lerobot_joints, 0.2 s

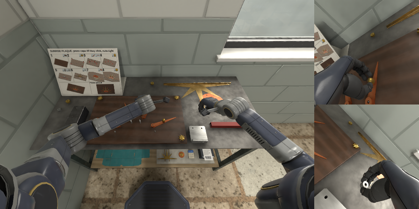R joints 73 55 -97 99 41 -52 20, 507 -255 81, 4 1 -100, 98 22 4, 8, tips 15 36 124, 24 59 125, 7 58 125, -10 42 56, -22 42 51. L joints 22 48 -83 82 9 -78 77, 553 64 54, 5 1 -100, -97 -25 -5, 12, tips 15 -35 123, 24 -63 125, 6 -61 125, -11 -43 56, -22 -42 51. Torso joints 626. Base. Head 0 53. Camera 108 -1 680, 60 0 -80, 0 -100 0
{"right_j1.pos": 73.3, "right_j2.pos": 54.9, "right_j3.pos": -97.4, "right_j4.pos": 99.1, "right_j5.pos": 41.3, "right_j6.pos": -51.7, "right_j7.pos": 20.3, "right_grip.pos": 9, "right_thumb_x.pos": 15.1, "right_thumb_y.pos": 35.5, "right_thumb_z.pos": 124.3, "right_index_x.pos": 24.2, "right_index_y.pos": 59.4, "right_index_z.pos": 125.3, "right_middle_x.pos": 6.6, "right_middle_y.pos": 58.1, "right_middle_z.pos": 124.8, "right_ring_x.pos": -10.4, "right_ring_y.pos": 42.3, "right_ring_z.pos": 56.1, "right_little_x.pos": -22.1, "right_little_y.pos": 42.3, "right_little_z.pos": 50.9, "left_j1.pos": 21.5, "left_j2.pos": 48.3, "left_j3.pos": -83.3, "left_j4.pos": 81.7, "left_j5.pos": 9.1, "left_j6.pos": -78.3, "left_j7.pos": 76.9, "left_grip.pos": 12, "left_thumb_x.pos": 15.3, "left_thumb_y.pos": -35.2, "left_thumb_z.pos": 123.0, "left_index_x.pos": 24.3, "left_index_y.pos": -62.6, "left_index_z.pos": 125.5, "left_middle_x.pos": 5.8, "left_middle_y.pos": -61.2, "left_middle_z.pos": 125.0, "left_ring_x.pos": -10.5, "left_ring_y.pos": -42.7, "left_ring_z.pos": 55.9, "left_little_x.pos": -22.1, "left_little_y.pos": -41.9, "left_little_z.pos": 50.9, "t1.pos": 626.5, "forward.pos": 0.0, "left.pos": 0.0, "turn_left.pos": 0.0, "pan.pos": 0.0, "tilt.pos": 52.7}

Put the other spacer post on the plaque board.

{"right_j1.pos": 69.5, "right_j2.pos": 58.2, "right_j3.pos": -99.0, "right_j4.pos": 102.5, "right_j5.pos": 49.7, "right_j6.pos": -50.4, "right_j7.pos": 11.7, "right_grip.pos": 0, "right_thumb_x.pos": 16.2, "right_thumb_y.pos": 51.7, "right_thumb_z.pos": 119.0, "right_index_x.pos": 22.7, "right_index_y.pos": 50.8, "right_index_z.pos": 122.3, "right_middle_x.pos": 6.1, "right_middle_y.pos": 50.2, "right_middle_z.pos": 121.0, "right_ring_x.pos": -10.6, "right_ring_y.pos": 42.5, "right_ring_z.pos": 56.0, "right_little_x.pos": -21.7, "right_little_y.pos": 42.3, "right_little_z.pos": 50.7, "left_j1.pos": 25.2, "left_j2.pos": 50.8, "left_j3.pos": -81.5, "left_j4.pos": 81.8, "left_j5.pos": 12.3, "left_j6.pos": -78.3, "left_j7.pos": 73.4, "left_grip.pos": 22, "left_thumb_x.pos": 15.4, "left_thumb_y.pos": -29.0, "left_thumb_z.pos": 123.4, "left_index_x.pos": 24.4, "left_index_y.pos": -66.5, "left_index_z.pos": 124.9, "left_middle_x.pos": 5.8, "left_middle_y.pos": -66.1, "left_middle_z.pos": 124.4, "left_ring_x.pos": -10.0, "left_ring_y.pos": -40.7, "left_ring_z.pos": 57.9, "left_little_x.pos": -22.1, "left_little_y.pos": -41.4, "left_little_z.pos": 52.9, "t1.pos": 627.4, "forward.pos": 0.0, "left.pos": 0.0, "turn_left.pos": 0.0, "pan.pos": 0.0, "tilt.pos": 52.7}
